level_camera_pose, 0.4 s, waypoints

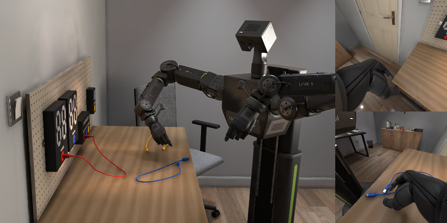R 24 564 1666, 55 80 23, 19 14 -97, 12, tips 12 22 104, 13 57 105, 5 36 63, -8 33 55, -18 33 50. L 210 373 1186, -31 84 45, 50 -26 83, 13, tips 12 -21 104, 13 -57 105, 6 -36 62, -8 -34 55, -18 -32 50. Base. Camera 654, 1 24 97, 100 -3 0
R506641667555580523519514403012t500500500i500500500m500500500r500500500l500500500 L552593547469584545550474583013t500500500i500500500m500500500r500500500l500500500 B500500500

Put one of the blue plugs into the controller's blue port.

R516652664551581530552500415012r500500499 L552593546469584545550474583013t500500501r500499500l500500499
